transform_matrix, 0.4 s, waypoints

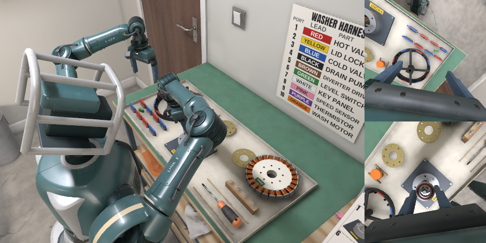R 424 118 136, 21 -15 -97, -57 -82 1, 45. L 408 412 234, -1 -1 -100, -33 94 0, 110. Base. Camera 19 -561 878, 36 65 -67, 83 -55 -7
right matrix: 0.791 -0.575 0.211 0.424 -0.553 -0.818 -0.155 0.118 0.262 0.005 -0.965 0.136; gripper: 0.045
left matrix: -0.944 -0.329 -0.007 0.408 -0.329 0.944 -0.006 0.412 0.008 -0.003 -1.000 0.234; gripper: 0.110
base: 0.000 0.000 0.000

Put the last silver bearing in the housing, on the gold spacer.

right matrix: 0.788 -0.575 0.221 0.426 -0.555 -0.818 -0.148 0.119 0.266 -0.006 -0.964 0.130; gripper: 0.035
